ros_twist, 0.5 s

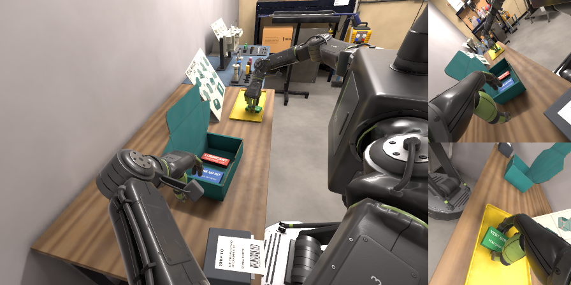R 417 -487 25, -1 -1 -100, 13 99 -1, 44, tips 15 17 124, 24 76 125, 6 76 125, -10 40 60, -21 39 54. L 408 224 191, 0 -17 -99, -4 99 -17, 63, tips 14 -8 125, 24 -86 125, 6 -86 126, -10 -40 66, -21 -39 60. Base. Camera 204 490 592, 34 -70 -63, -92 -40 -5

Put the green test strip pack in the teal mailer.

right_twist: {linear: {x: 0.002, y: 0.001, z: 0.103}, angular: {x: 0.00, y: 0.00, z: 0.00}}
right_gripper: {position: 0.029}
right_thumb: {thumb_x: 0.000, thumb_y: 0.000, thumb_z: 0.000}
right_index: {index_x: 0.000, index_y: 0.000, index_z: 0.000}
right_middle: {middle_x: 0.000, middle_y: 0.000, middle_z: 0.000}
right_ring: {ring_x: -0.002, ring_y: 0.003, ring_z: -0.005}
right_little: {little_x: -0.001, little_y: 0.002, little_z: -0.002}
left_twist: {linear: {x: -0.001, y: 0.001, z: 0.000}, angular: {x: 0.00, y: 0.00, z: 0.00}}
left_gripper: {position: 0.063}
left_thumb: {thumb_x: 0.000, thumb_y: 0.000, thumb_z: 0.000}
left_index: {index_x: 0.000, index_y: 0.000, index_z: 0.000}
left_middle: {middle_x: 0.000, middle_y: 0.000, middle_z: 0.000}
left_ring: {ring_x: 0.000, ring_y: 0.000, ring_z: 0.000}
left_little: {little_x: 0.000, little_y: 0.000, little_z: 0.000}
cmd_vel: {linear: {x: 0.000, y: 0.000}, angular: {z: 0.000}}
